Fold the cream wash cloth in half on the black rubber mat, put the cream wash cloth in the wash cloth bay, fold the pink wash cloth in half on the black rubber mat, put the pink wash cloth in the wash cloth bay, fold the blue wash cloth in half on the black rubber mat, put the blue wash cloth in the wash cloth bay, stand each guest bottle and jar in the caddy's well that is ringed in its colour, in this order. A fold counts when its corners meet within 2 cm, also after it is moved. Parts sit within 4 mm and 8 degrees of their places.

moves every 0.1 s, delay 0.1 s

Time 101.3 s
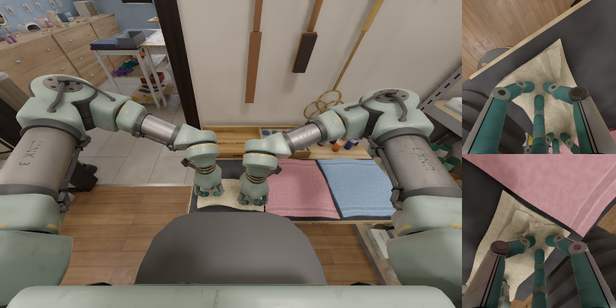C548 R519627313500600500500500400019t500485646i516511648m485510647e585547323 L483627320500600500500500600017t500516646i514491646m486492646e418540323 E500549

R504501512t500497502i501496500 L494499508
R505500512i501497500m499498500 L494499508
R505500513t500497501 L494499508m502501500
R505500513t500497501i501497500m500498500 L493500508i501501501m502501499
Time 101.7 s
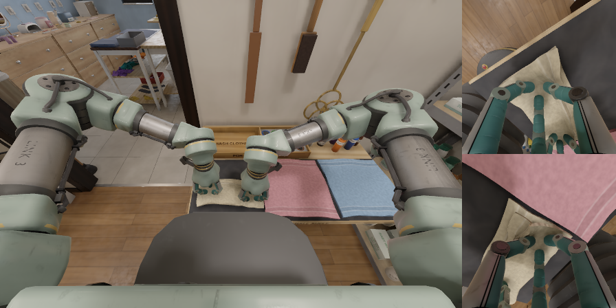C548 R520628316500600500500500400018t500484647i515508647m484509647e587547322 L481628323500600500500500600018t500516647i514491646m484491648e417540322 E500549

R506500512i500498500 L493500508t500501500
R506500512m501498499 L493500507m503502498
R507500511m501497499 L493500507m502502498
R507500511m502498499 L493500507m502502499
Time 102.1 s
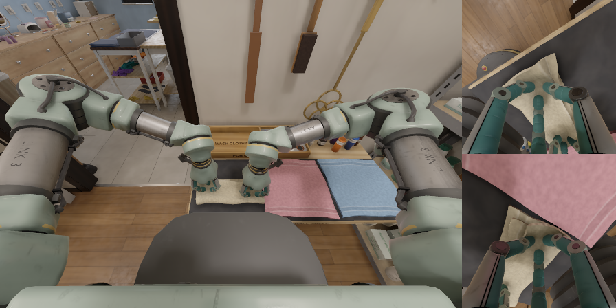C548 R522628320500600500500500400018t500484647i515507646m484509647e588546321 L479628325500600500500500600016t500516646i514492647m486491647e415540321 E500549

R507500510m502498499 L493500507i502501500
R507500510 L494500506t500503501
R507500509i501500501 L494500505
R507500509t500496501m502499500 L494500505t500504502i503500501
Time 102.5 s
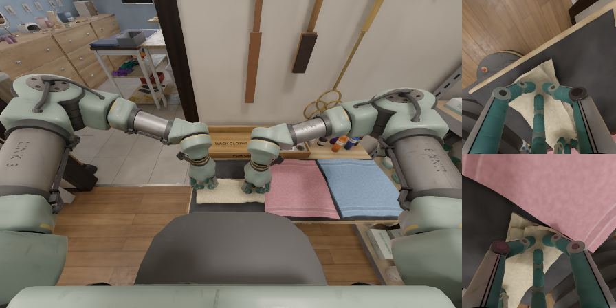C548 R523628323500600500500500400016t500485647i514507646m485507647e590546321 L477628327500600500500500600014t500515646i513493646m487493646e413539321 E500549

R507500508 L494500505
R506501507i501500501m502500500 L495500504i503499501m499500500
R505501506t500495501m502500499 L495500503t500505502
R505500505i502501500 L496500503
